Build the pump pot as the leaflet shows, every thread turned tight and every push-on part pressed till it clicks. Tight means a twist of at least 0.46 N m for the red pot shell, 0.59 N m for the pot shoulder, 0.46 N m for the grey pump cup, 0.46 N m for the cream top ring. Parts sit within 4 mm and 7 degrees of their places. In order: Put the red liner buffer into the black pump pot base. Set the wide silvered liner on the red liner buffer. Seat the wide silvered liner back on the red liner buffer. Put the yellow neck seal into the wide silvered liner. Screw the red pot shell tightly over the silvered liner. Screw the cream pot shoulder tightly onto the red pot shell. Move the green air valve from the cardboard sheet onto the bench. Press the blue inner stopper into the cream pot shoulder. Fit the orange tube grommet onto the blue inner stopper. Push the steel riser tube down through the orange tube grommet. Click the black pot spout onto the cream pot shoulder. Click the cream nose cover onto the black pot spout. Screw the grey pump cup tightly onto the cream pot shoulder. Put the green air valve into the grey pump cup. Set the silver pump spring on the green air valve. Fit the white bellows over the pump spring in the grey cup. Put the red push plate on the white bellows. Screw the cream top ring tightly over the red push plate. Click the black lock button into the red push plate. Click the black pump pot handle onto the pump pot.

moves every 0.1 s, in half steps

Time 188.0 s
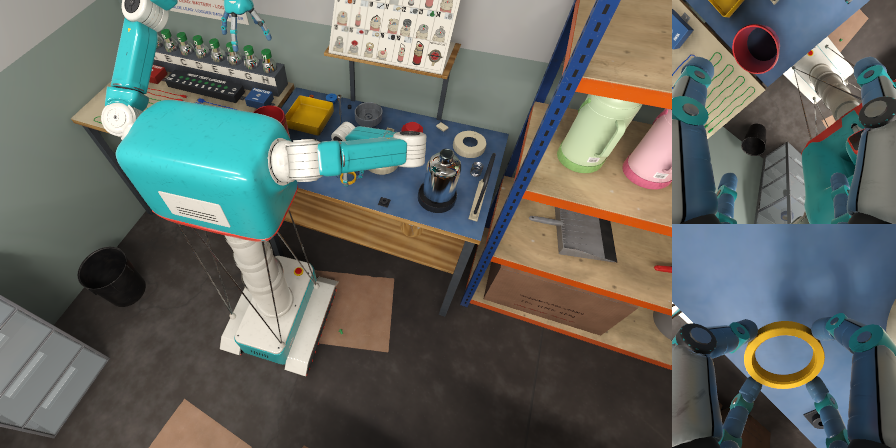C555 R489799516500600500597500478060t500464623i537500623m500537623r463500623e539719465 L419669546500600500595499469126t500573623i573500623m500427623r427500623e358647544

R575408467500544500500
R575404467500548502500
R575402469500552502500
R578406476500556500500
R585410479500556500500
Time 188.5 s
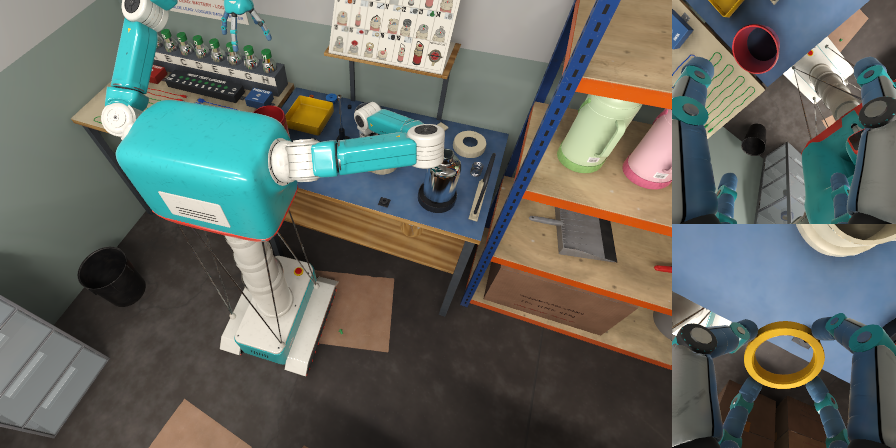C555 R510773508500600501577500436060t500464623i537500623m500537623r463500623e545697445 L419669546500600500595500469126t500573623i573500623m500427623r427500623e358647544

R597422481500550502500
R605434481498540502500
R612442478498534500500
R614446478500530500500
R616450476500530500500
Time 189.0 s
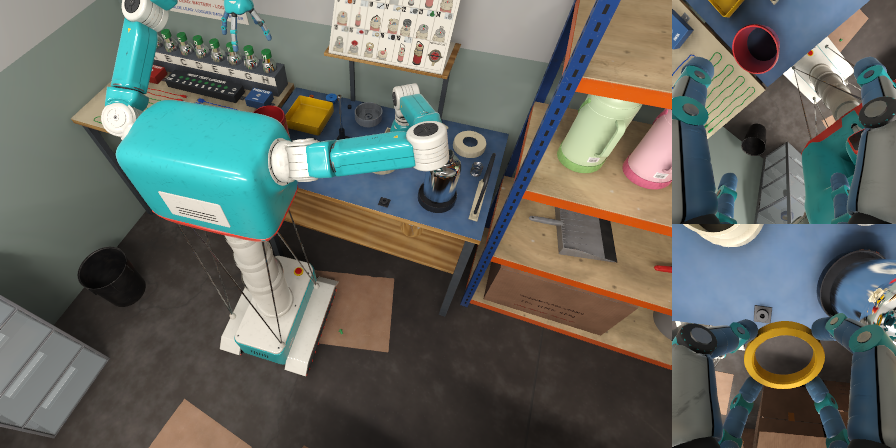C555 R538754503500600500547500412060t500464623i537500623m500537623r463500623e543683431 L419669546500600500595499469126t500573623i573500623m500427623r427500623e358647544

R616454476500528500500
R614462478500528500500
R608470479500528500500
R584486483500524500500
R559500488500520500500
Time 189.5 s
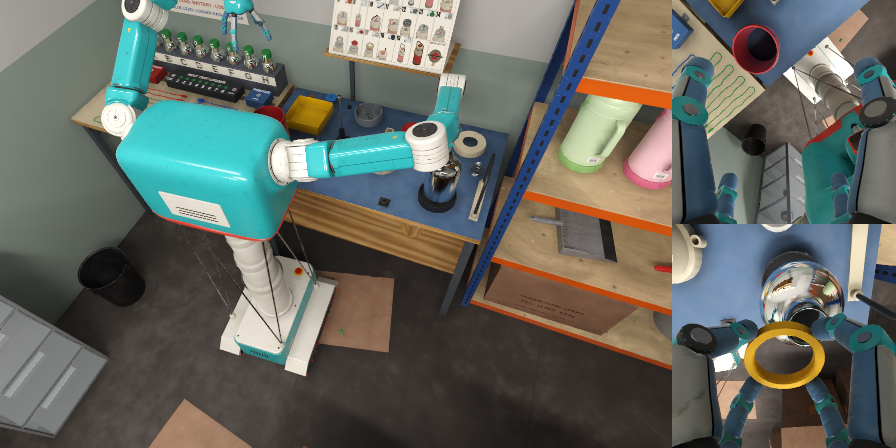C555 R566744498500600500523501403060t500464623i537500623m500537623r463500623e542681430 L419669546501600500595499469126t500573623i573500623m500427623r427500623e358647544

R532506494500512500500
hold
hold
R502502498498500498500
hold
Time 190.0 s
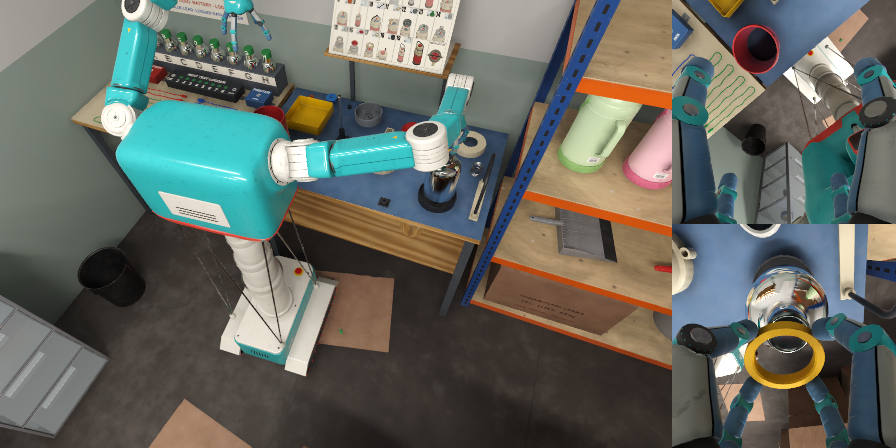C555 R570744497500600500517500402060t500464623i537500623m500537623r463500623e542682431 L419669546501600500595499469126t500573623i573500623m500427623r427500623e358647544

hold
hold
R504506499
R504510499
R504512499
R504512499
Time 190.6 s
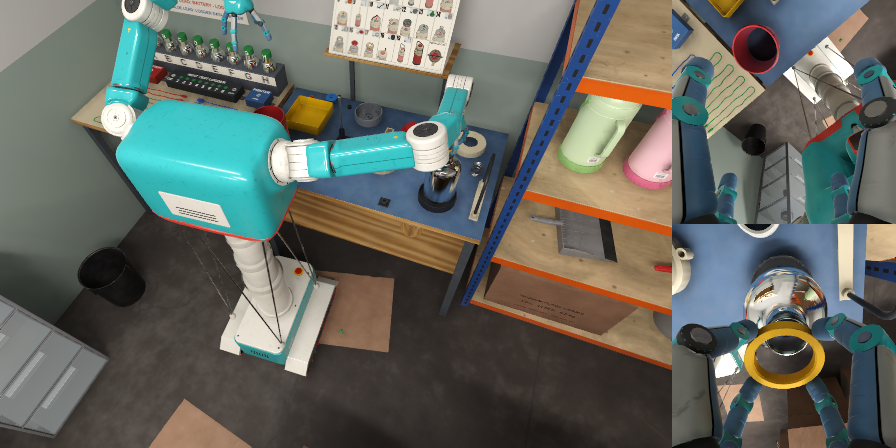C555 R570746497500600500517499402060t500464623i537500623m500537623r463500623e543683431 L419669546500600500595500469126t500573623i573500623m500427623r427500623e358647544

R505512497
R505512497
R504512499
R504514499
R504514499
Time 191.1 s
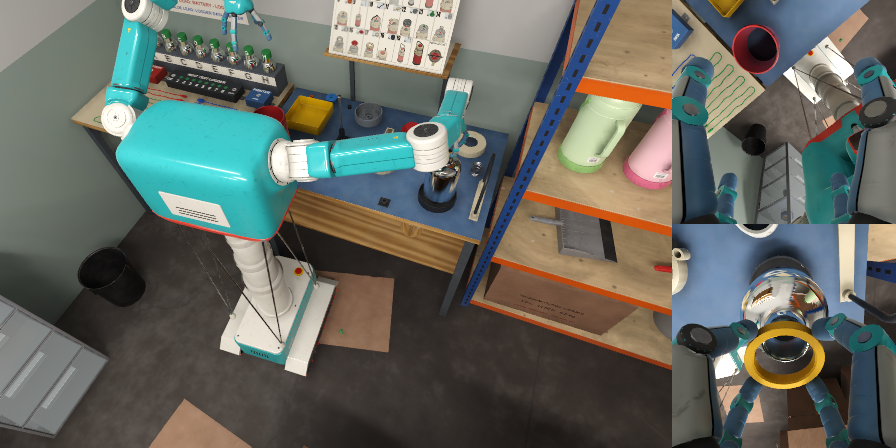C555 R571748497501600500517500402060t500464623i537500623m500537623r463500623e543684431 L419669546500600500595500469126t500573623i573500623m500427623r427500623e358647544

R504512499
R504512499
R502512498
R502512498
R502510498
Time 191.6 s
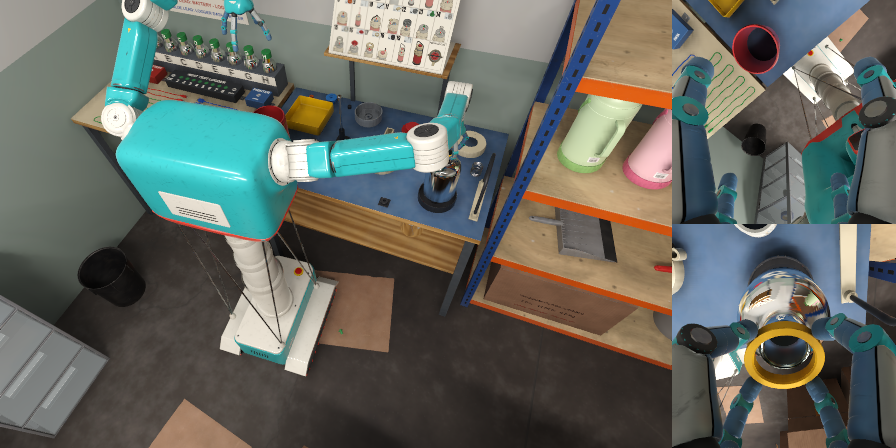C555 R571751497501600500517499402060t500464623i537500623m500537623r463500623e543684432 L419669546500600500595500469126t500573623i573500623m500427623r427500623e358647544

R502508498
R502508498
R504510499
R504510501
R502510500
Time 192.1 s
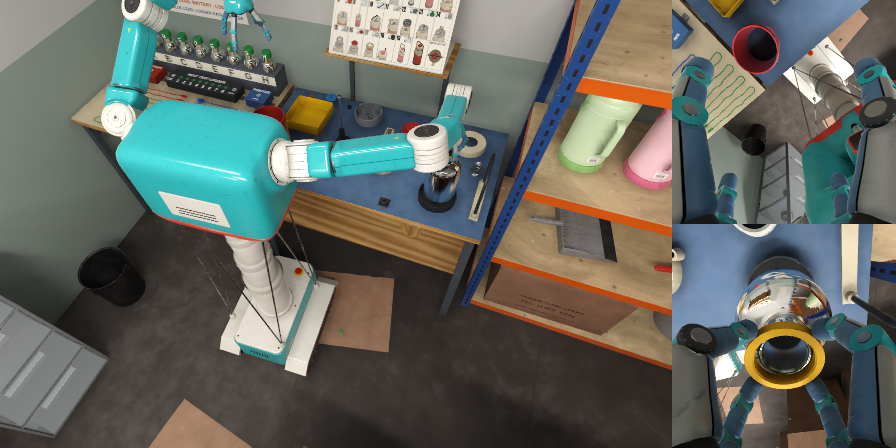C555 R571753497500600500517499402060t500464623i537500623m500537623r463500623e543685432 L419669546500600500595499469126t500573623i573500623m500427623r427500623e358647544

R502510498
R502512498
R504514499
R504514499
R502514498
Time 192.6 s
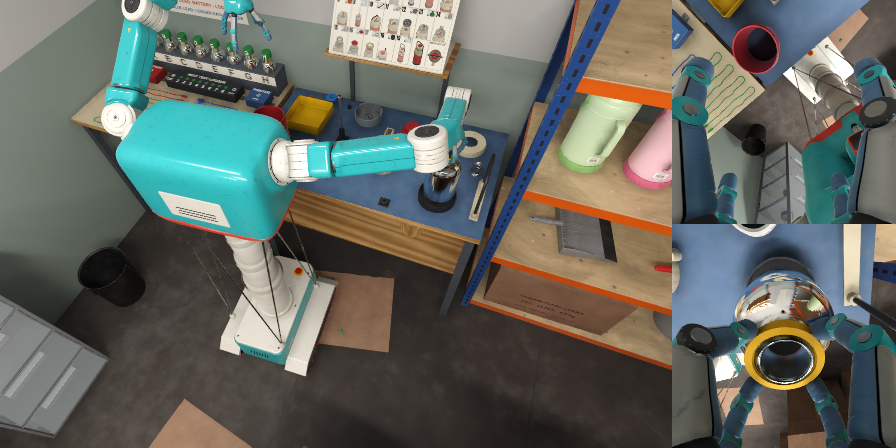C555 R571756497501600500517499402060t500464623i537500623m500537623r463500623e543686432 L419669546500600500595500469126t500573623i573500623m500427623r427500623e358647544

R502514498
R502514498
R504514499
R502514498
R502512498
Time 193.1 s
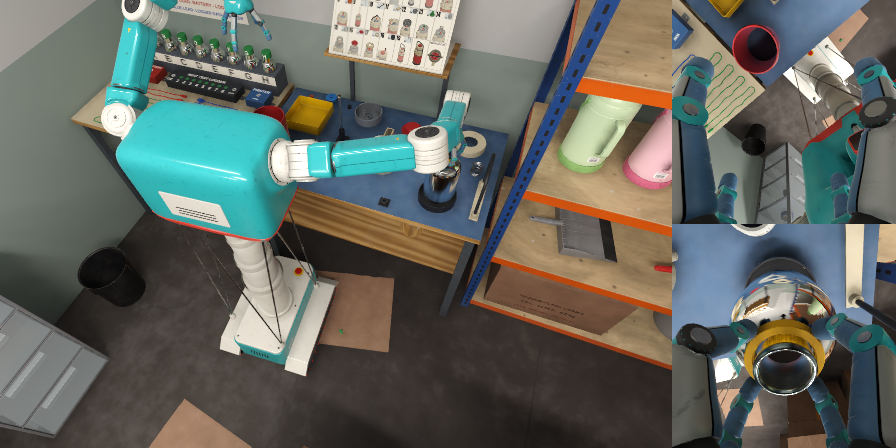C555 R571759497501600500517500402061t500464623i537500623m500537623r463500623e544687433 L419669546500600500595500469126t500573623i573500623m500427623r427500623e358647544

R502510498e498486502
R504510499e498490500
R504508501502500500500e498492498
R502508498
R502504498
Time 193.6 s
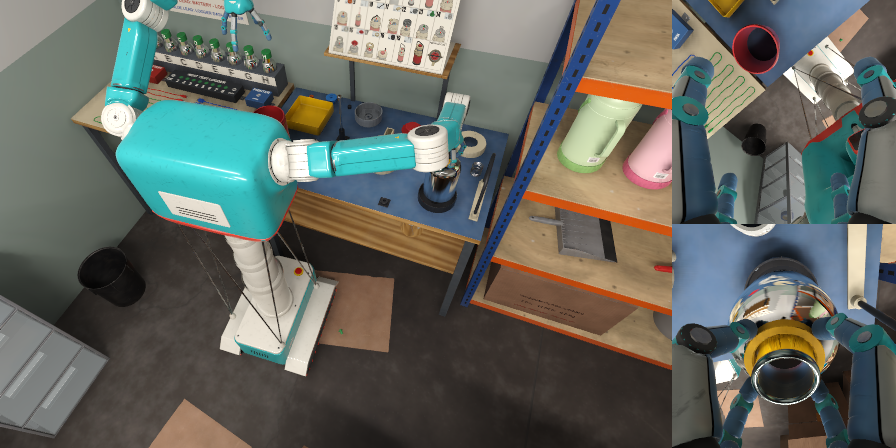C555 R571760497501600500517500402061t500464623i537500623m500537623r463500623e544687433 L419669546500600500595500468126t500573623i573500623m500427623r427500623e358646544

hold
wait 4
R504502499t500501500m500499500r501500500
Ri499500500r501500500
Rt500499500i501500500m500501500r499500500
R502502498t500498500i502500500m500502500r498500500
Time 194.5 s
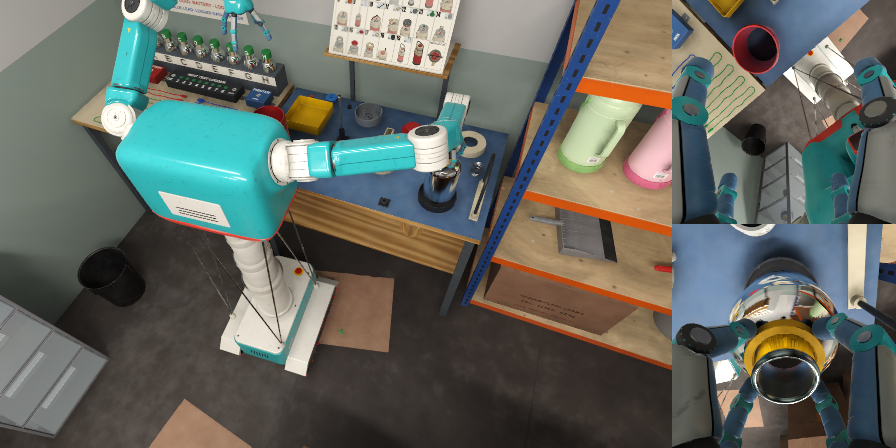C555 R571760497501600500517500402062t500463623i538500623m500538623r463500623e544687433 L419669546500600500595499469126t500573623i573500623m500427623r427500623e358647544

Rt500496500i504500500m500504500r496500500
Rt500496500i504500500m500504500r496500500
Rr496500500
Rt500498500
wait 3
Rt500496501i504500501m500504501r496500501
Rt500479501i521500501m500521501r479500501
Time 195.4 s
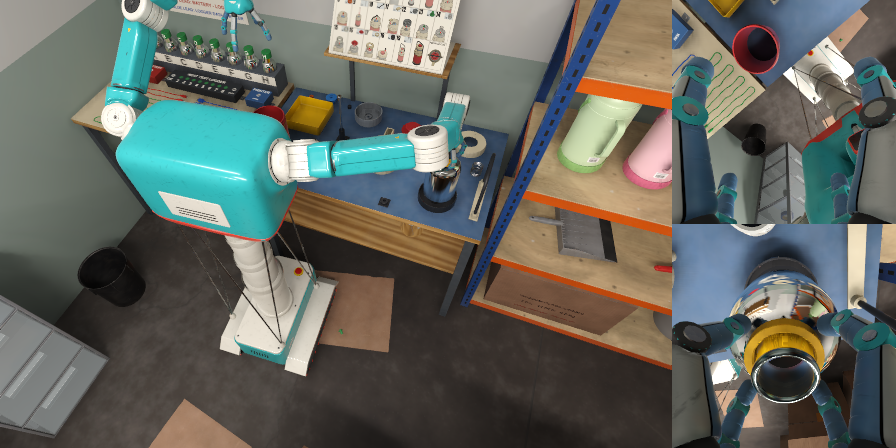C555 R571760497501600500517500402072t500457623i543500623m500543624r457500623e544687433 L419669546500600500595500469126t500573623i573500623m500427623r427500623e358647544

Rt500456492i544500492m500544492r456500492
Rt500448480i554500478m500554478r446500478
Rt500459476i543500474m500543474r457500474
Rt500478481
hold
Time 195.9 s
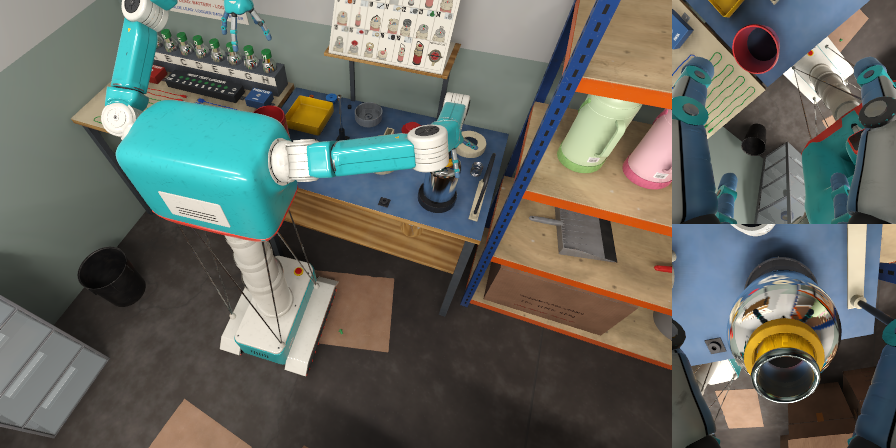C555 R571760497501600500517500402126t500398602i602500603m500601603r398500603e544687433 L419669546500600500595500469126t500573623i573500623m500427623r427500623e358647544

hold
hold
R502480498
R502458498
R502446498
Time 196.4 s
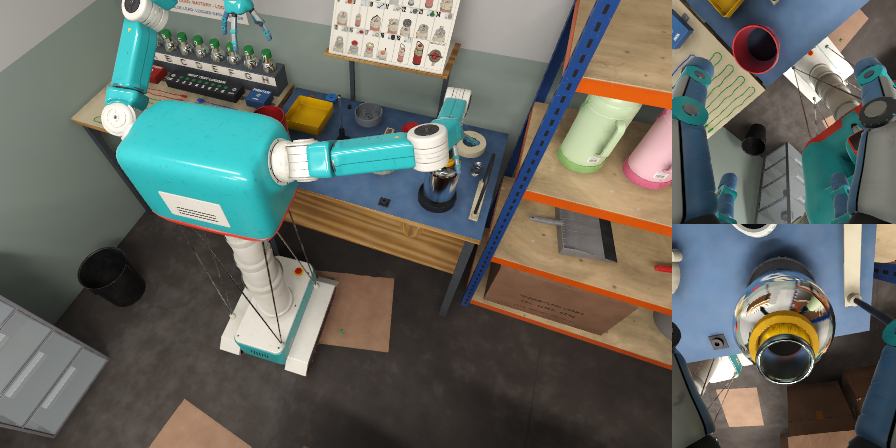C555 R571754497501600500517500402126t500395599i602500603m500602602r397500602e543685432 L419669546500600500595500469126t500573623i573500623m500427623r427500623e358647544

R500448500t500502503i500500501m500499501r501500502
R489456506t500511509i491500507m500491507r510500508
R471468513500498502500t500511509i490500508m500491507r511500509
R440482526500494502500i487500509m500494504r513500509
R412494539500492500500t500498496i488500508m500499499r512500508
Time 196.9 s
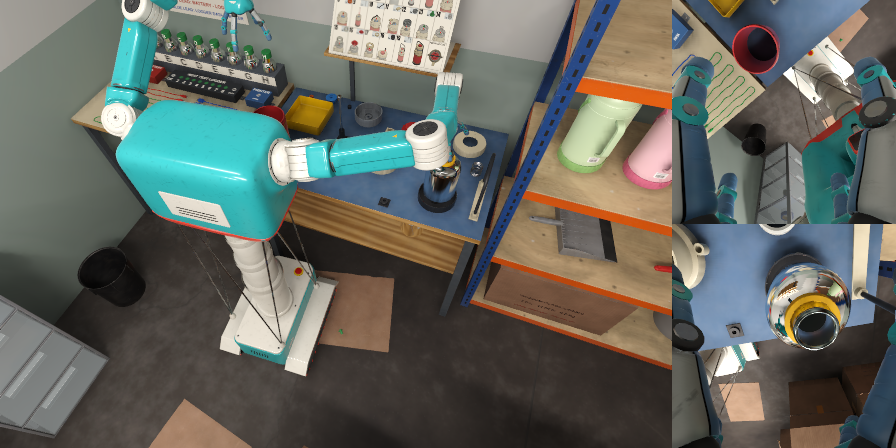C555 R561744502500600500520500402126t500409613i590500612m500591613r410500612e542682431 L419669546500600500595500469126t500573623i573500623m500427623r427500623e358647544

R394502548500492500500t500498496i488500508m500502497r512500508
R389508549500492500500t500505503i495500504m500514486r505500504
R387510551500490500500t500510507i496500503r504500503
R387510551502490502500t500501501i499500501m500511489r501500501
R385510550502490502500t500501500i496500502m500504496r504500502e504522576
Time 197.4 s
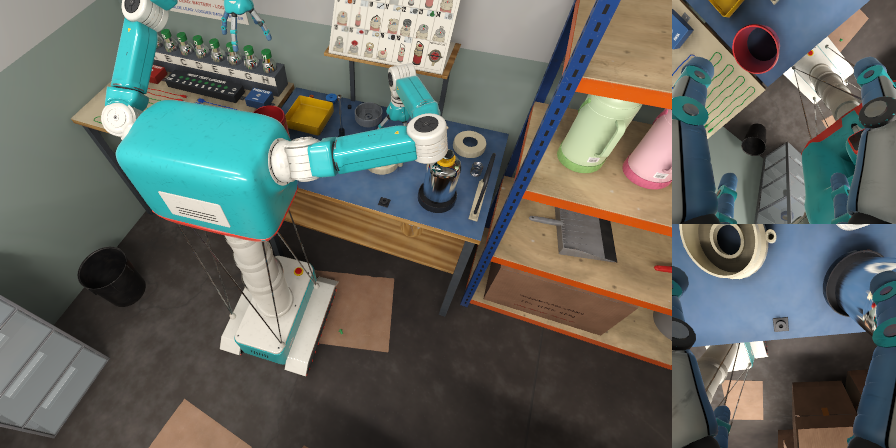C555 R529746516500600500529500404126t500413614i582500618m500601604r418500618e544686441 L419669546500600500595500469126t500573623i573500623m500427623r427500623e358647544

R387510549500488500500t500505504i498500501m500497502r502500501e500522589
R387512549500486500500t500505504m500491507e494526602
R387514549500484502500t500505503m500489508
R385514548500478502500t500503502m500487509
R386514546502468500500m500488508
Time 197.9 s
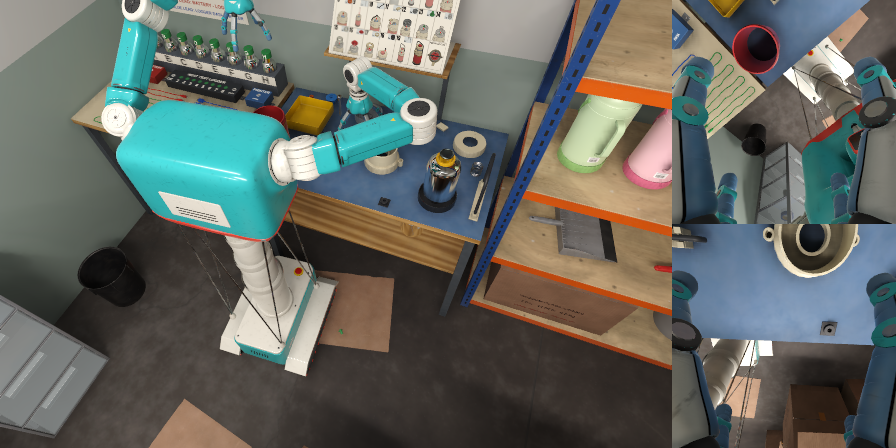C555 R497748529500600500545499411126t500419618i580500619m500588614r420500619e542693464 L419669546500600500595500469126t500573623i573500623m500427623r427500623e358647544

R384514546502454500500t500500499i499500501m500501500r502500501
R384514544500442502500t500501500i498500501m500502498
R386512546500446502500t500500499i499500500m500498501r501500500
R387510551500458500500t500501501i499500500m500495503
R387508551500466500500m500495503
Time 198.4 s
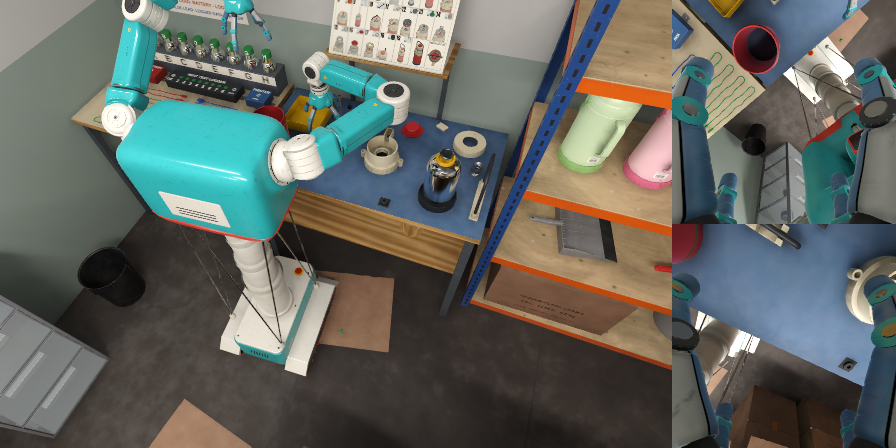C555 R465751542500600500579499439126t500420618i578500619m500584616r422500619e528700492 L419669546500600500595500469126t500573623i573500623m500427623r427500623e358647544

R387508551500468500500
R385510550502470500500
R387510551502472502500
R387510551502472502500
R387512549500470500500
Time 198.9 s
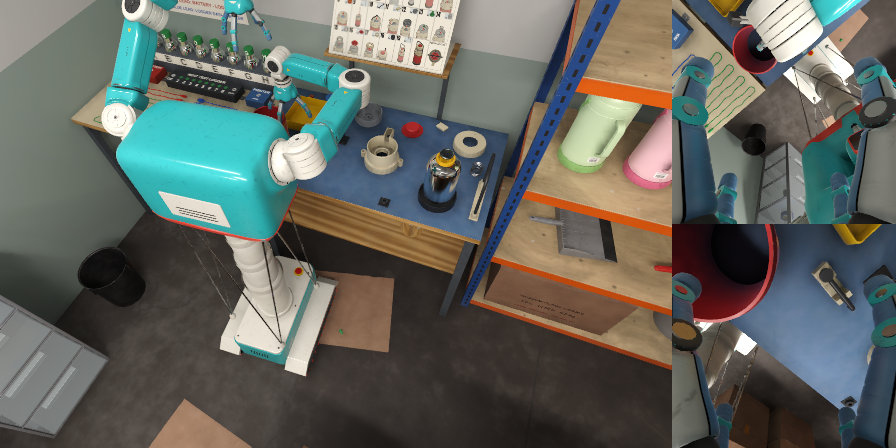C555 R433754557500600499593500464126t500420619i578500620m500582617r422500619e501702513 L419669546500600500595500469126t500573623i573500623m500427623r427500623e358647544

R392514545500470500500r500500501
R403516543502470500500
R427520531502472500500
R454522520502476500500i502500499m500498502r499500499
R480514509502484502500
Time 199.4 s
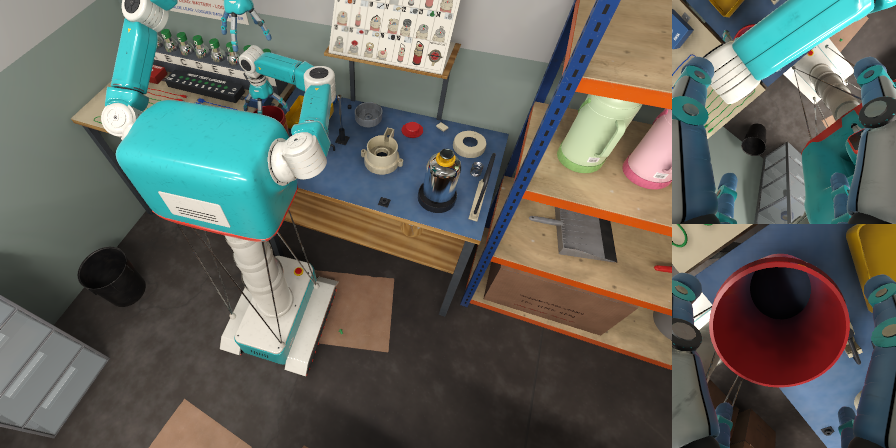C555 R412759566501600499599499488126t500420619i579500619m500582618r421500620e475703521 L419669546500600500595500469126t500573623i573500623m500427623r427500623e358647544

hold
R503502496i501500500
hold
R503504496
R501518494
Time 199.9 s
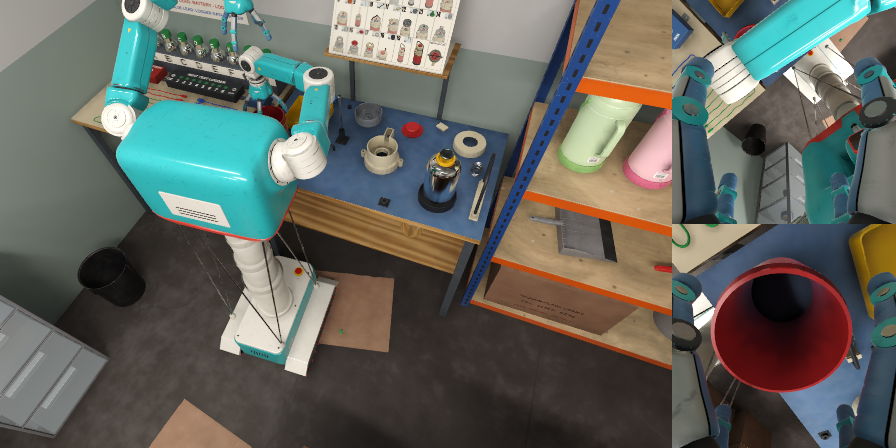C555 R412759566500600500599500489126t500420619i580500619m500580619r420500619e474703521 L419669546500600500595499469126t500573623i573500623m500427623r427500623e358647544

R501534494t500503502i497500502m500497502r503500502
R501540494t500505502i490500504m500490504r507500503
R501536494t500502501i497500501m500497501r502500501
R501524494t500505502i490500504m500489504r508500503
Rt500499500i503500499m500503499r499500500
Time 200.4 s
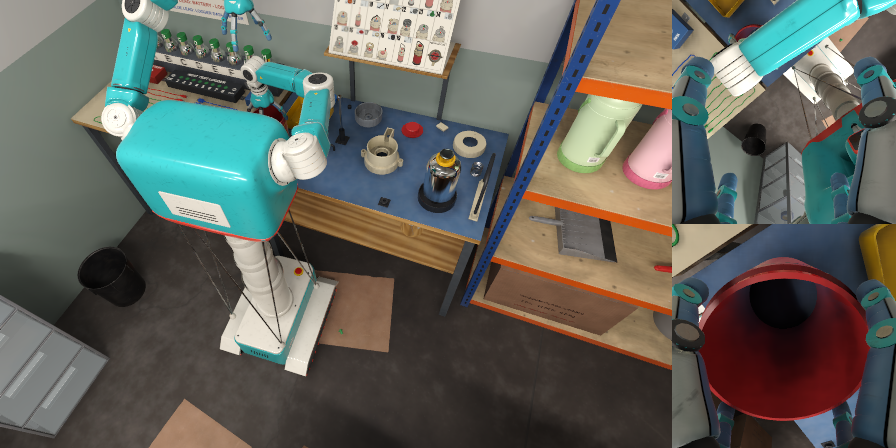C555 R412768566500600500599500489126t500425621i573500622m500573622r426500621e474708521 L419669546500600500595500469126t500573623i573500623m500427623r427500623e358647544

Rr498500500
Rt500501501i498500501m500498501r508500502
Rt500506502i501500499m500501499r505500502
Rt500507502m500501500r502500502
Rr502500501
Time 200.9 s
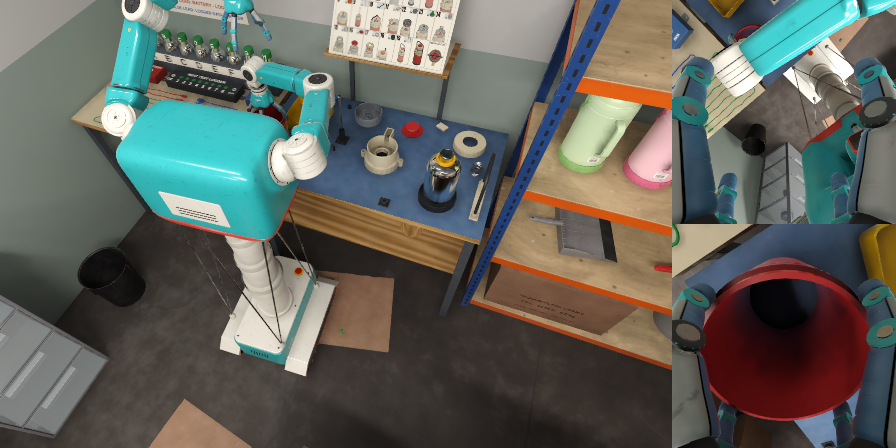C555 R412768565500600500599500489126t500429623i575500621m500576621r427500623e474708521 L419669546500600500595500469126t500573623i573500623m500427623r427500623e358647544

Rt500504500m500502499r501500500
Rt500513504i476500507m500482506r521500505
Rt500515504i472500507m500478506r524500505
Rt500510503i481500505m500486504r517500504
Rt500510503m500487504r518500504
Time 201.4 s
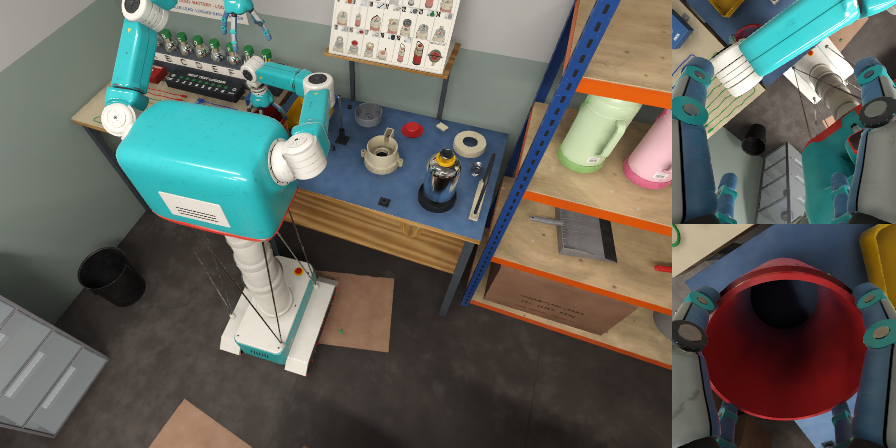C555 R412768565500600500599500489126t500432624i571500623m500573622r431500624e474708521 L419669546500600500595499469126t500573623i573500623m500427623r427500623e358647544

Rt500512503i480500505m500485504r520500504
Rt500513503i479500505m500483505r522500504
R505498495t500514503i477500505m500482505r523500504
R512484492t500515503i475499505m499480505r525499504
R521466484500496498500t500516503i473499505m499478505r527499504
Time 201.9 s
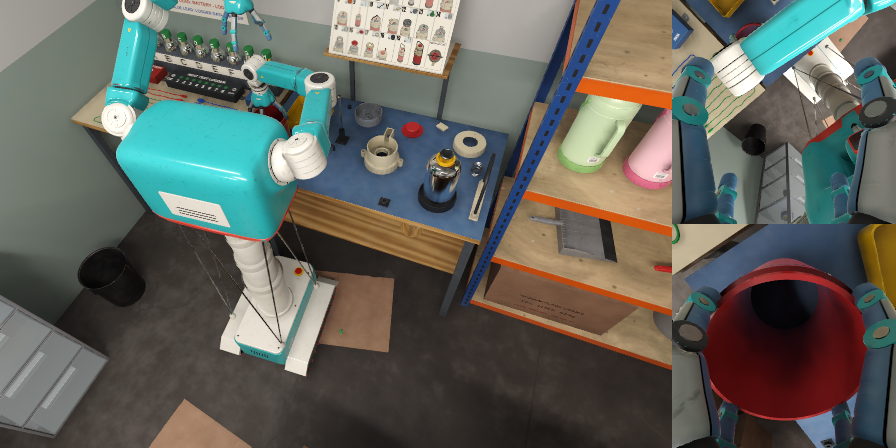C555 R413765565500600500599500489126t500432624i571500623m500573623r431500624e475707520 L419669547500600500595499469126t500573623i573500623m500427623r427500623e358647544

R547454468500492498500t500517503i472499505m499476505r528499504
R574452450500492500500t500518503i470499505m499475505r530499504
R594454440500492502500t500519504i468499505m499473506r532499504
R603454437500490500500t500520503i467499504m499471505r534499503
R605452436500490500500t500522503i465499504m499470505r535499503
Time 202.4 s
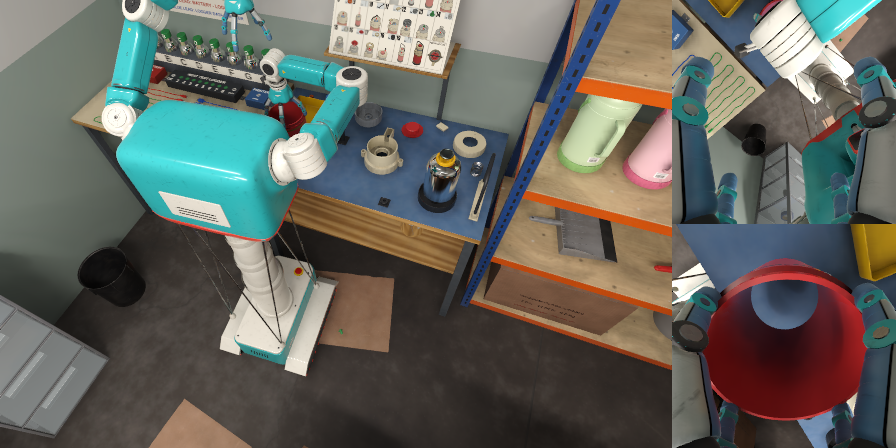C555 R435752551500600501600500498126t500433624i571500623m500572623r432500624e499701514 L420669546500600500595499468126t500573623i573500623m500427623r427500623e358647544

R605450436498490500500t500523503i464499504m499468505r537499503
R607450438498490500500t500524503i462499504m499466505r539499503
R608450440498488500500t500525503i460499504m499464505r540499502
R606446444498488500500t500526503i459498503m499463505r542498502
R605442446498490500500t500527503i457498503m498461505r544498502
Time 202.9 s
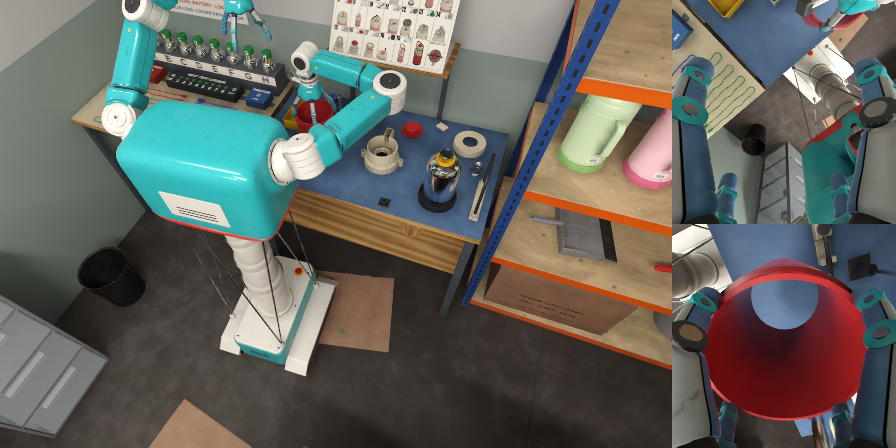C555 R464738536500600500600500509126t500433624i571500623m500572623r432500624e525693495 L420669546501600500595499469126t500573623i573500623m500427623r427500623e358647544

R605440450498488500500t500528503i456498503m498459505r545498501
R606438454498488500500t500529502i454498502m498458504r547498500
R605434458500488500500t500531502i452498502m498456504r549498500
R605434458500486500500t500532502i451498501m498454503r550498499
R607436461498484500500i449498501m498453503r552498499
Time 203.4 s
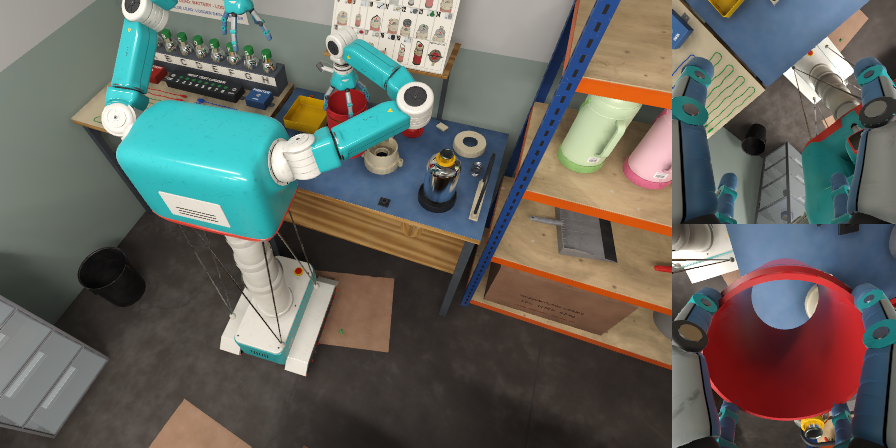C555 R492720525500600501598500521125t500433624i570500623m500572623r432500624e539684469 L419669546501600500595499469126t500573623i573500623m500427623r427500623e358647544

R608438463498484500500t500534502i448498500m498451502r553498498
R611442461498484500500t500535501i446498499m498449502r555498497
R613448460498484500500t500536501i445498499m498448501r556498496
R615458458498482500500t500537501i444498498m498447501r558498496
R618466456500480500500i444498498m498446501r558498496
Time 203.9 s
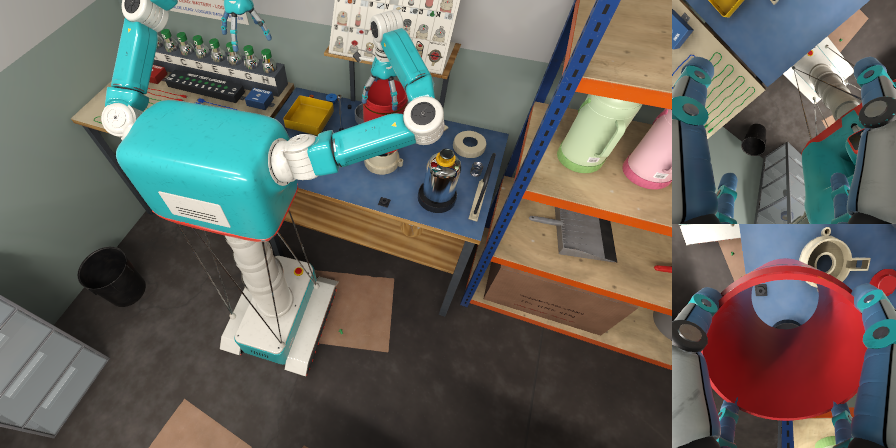C555 R523706515499600500593501537125t500433624i570500623m500572623r432500624e542679448 L419669546501600500595499469126t500573623i573500623m500427623r427500623e358647544

R618472454500480498500t500536501i444498498m498446501r558498496
R618478452498480498500i444498498m498446501r558498496
R621486451498480500500i444497498m498446501r558497496
R621492451500480500500i444497498m498446501r558497496
R615500452500478500500i444497499m497446501r558497496
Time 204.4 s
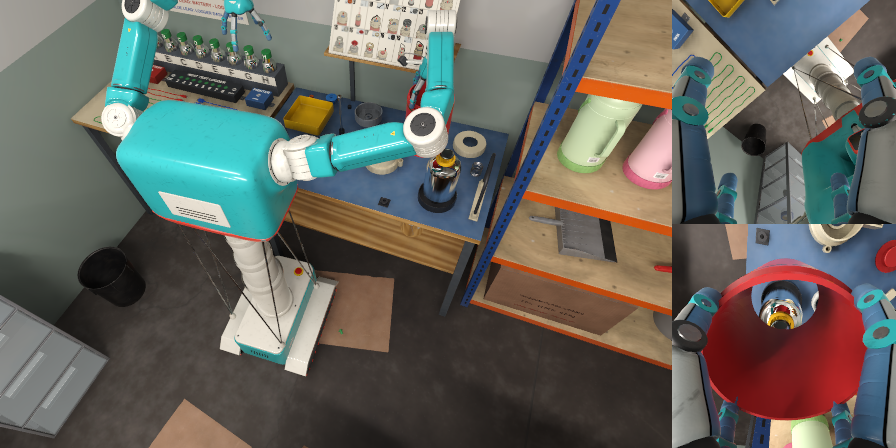C555 R555701502500600501585500553125t500433624i570500623m500572623r432500624e542677436 L419669546501600500595499469126t500573623i573500623m500427623r427500623e358647544

R606508454498476500500i444497499m497446501r558497496
R581516466498478500500i444497499m497446501r558497496
R553520479500482500500i444497498m497446500r558497495
R526516491i444497498m497446500r558497495
R509506496i444497498m497446500r558497495
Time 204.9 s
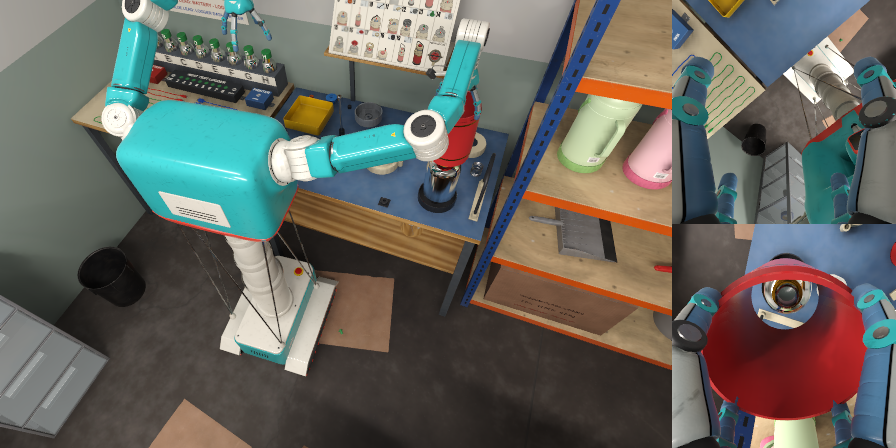C555 R571705496500600500576500565125t500433624i570500623m500571623r432500624e542677434 L420669546500600500595500469126t500573623i573500623m500427623r427500623e358647544

Ri444497499m497447501r558497496
Ri444497499m497447501r558497496
Ri444497499m497447501r558497496
Ri445497499m497447501r558497496
R502510502i445497499m497447501r558497496
R499526506i445497499m497447501r558497496
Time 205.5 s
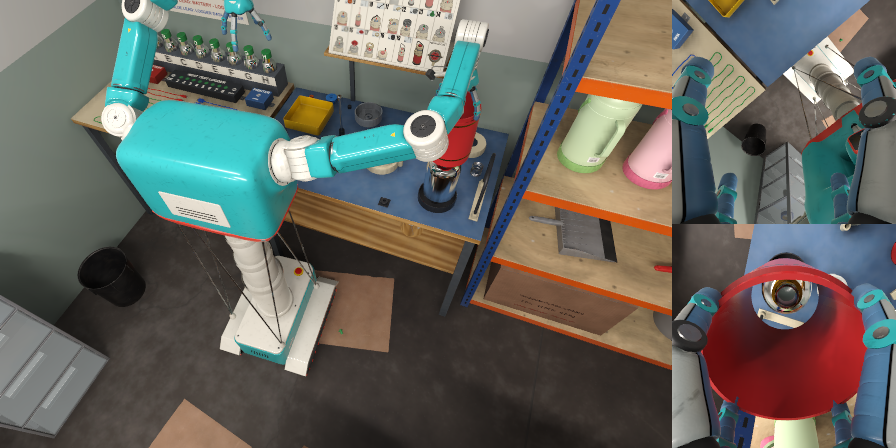C555 R570706496500600500576500565125t500433624i570500623m500572623r432500624e542677434 L419669546500600500595500469126t500573623i573500623m500427623r427500623e358647544

R499548508500498500500i445496499m497447501r558497496
R501566504i445496499m497447501r558496495
R502576500i445496499m497447501r558496495
R502580498i445496499m497447501r559496495
R502580498t499536501i445496499m497447501r559496495
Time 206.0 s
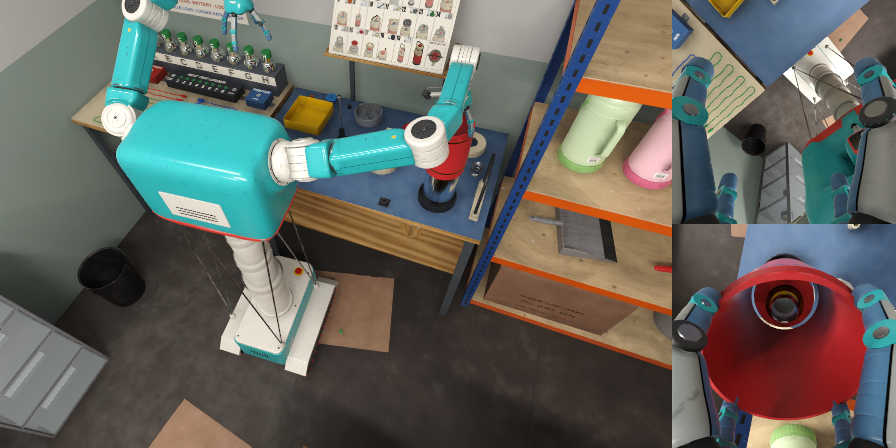C555 R570725497500600500576500565125t500433624i570500623m500572623r432500624e542679431 L419669546500600500595500469126t500573623i573500623m500427623r427500623e358647544

R502580498t499536501i445496499m497447501r559496495
R502582498t499536501i445496499m497447501r559496495
R502582498t499536501i445496499m497447501r559496495
R502580500t499536501i445496499m497447501r559496495e502506502
R504580501t499536501i445496499m497447501r559496495e503508507
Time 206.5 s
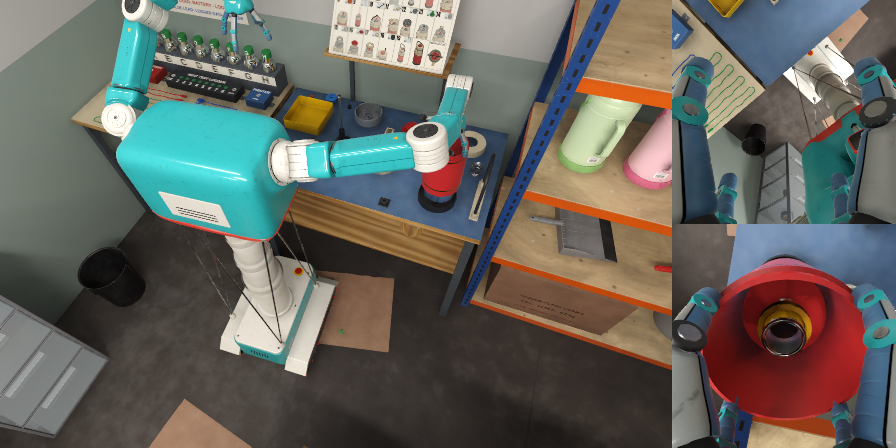C555 R570747497500600500576500565125t500433624i570500623m500572623r432500624e543683431 L419669546500600500595500469126t500573623i573500623m500427623r427500623e358647544

R502570500t499536501i446496499m496447501r559496495
R503558496t499536501i446496499m496447501r559496495
R502538498t499536501i446496499m496447501r559496495
Rt499536501i446496499m496447501r559496495
R502504498t499536501i446496499m496447501r559496495
